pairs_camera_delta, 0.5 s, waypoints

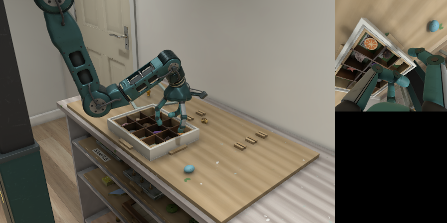R 25 44 1214, -9 95 31, -61 19 -77, 73, tips 0 29 107, 45 26 152, -45 26 153. Base. Camera 694, -1 -90 -45

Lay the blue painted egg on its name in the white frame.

position x=+50 y=+67 z=-125 rotation rx=+1.5 ry=+25.0 rz=+11.0 grip=+1 thumb thumb_x=+0 thumb_y=+0 thumb_z=+0 index index_x=+1 index_y=+0 index_z=+1 middle middle_x=+0 middle_y=+0 middle_z=+0 | base forward=+0 left=+0 turn_left=+0.0
